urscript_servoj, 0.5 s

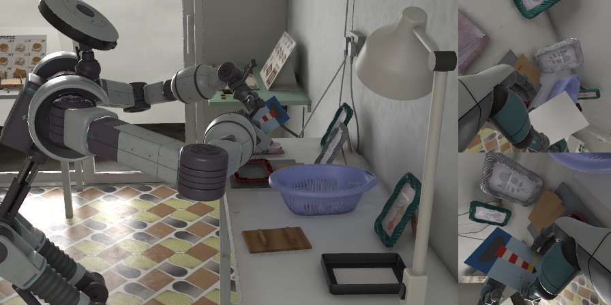R joints 113 59 -90 127 61 -30 166, 677 -7 172, 20 98 0, 56 -12 -82, 73, tips 21 10 154, 34 102 155, 9 105 155. L joints 87 52 -49 106 109 -60 99, 720 75 196, -22 -98 -3, -57 10 82, 87, tips 21 -5 153, 33 -112 155, 9 -112 154. Torso joints 406. Base. Camera 27 -1961 827, 26 90 -34, 96 -27 0
servoj([1.9741, 1.0329, -1.5664, 2.2193, 1.0623, -0.5237, 2.8962]) # right
rq_move(99) # right
set_thumb([0.021, 0.010, 0.154]) # right
set_index([0.034, 0.102, 0.155]) # right
set_middle([0.009, 0.105, 0.155]) # right
servoj([1.5150, 0.9078, -0.8503, 1.8419, 1.8977, -1.0409, 1.7238]) # left
rq_move(69) # left
set_thumb([0.021, -0.005, 0.153]) # left
set_index([0.033, -0.112, 0.155]) # left
set_middle([0.009, -0.112, 0.154]) # left
set_torso([0.406])
set_base([0.000, 0.000, 0.0000])

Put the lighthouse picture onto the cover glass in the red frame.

servoj([1.9740, 1.0337, -1.5670, 2.2186, 1.0637, -0.5225, 2.8942]) # right
rq_move(131) # right
set_thumb([0.022, 0.019, 0.154]) # right
set_index([0.034, 0.099, 0.154]) # right
set_middle([0.009, 0.101, 0.154]) # right
servoj([1.5624, 0.8336, -0.9055, 1.8608, 1.8194, -1.0032, 1.8372]) # left
set_thumb([0.021, -0.004, 0.153]) # left
set_index([0.033, -0.111, 0.155]) # left
set_base([0.000, 0.000, 0.0003])
